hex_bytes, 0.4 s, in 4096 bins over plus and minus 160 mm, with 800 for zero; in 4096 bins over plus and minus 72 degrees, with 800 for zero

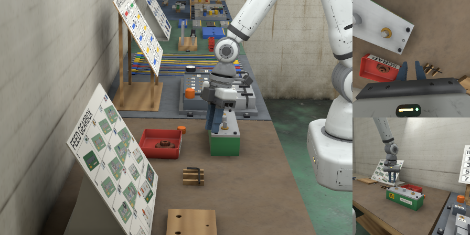R 109 570 1576, -16 98 -10, 50 0 -86, 21. Base. Camera 672, 0 33 95, 100 -1 0

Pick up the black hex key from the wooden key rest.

6089E08F47516CA5F1CFB800800800
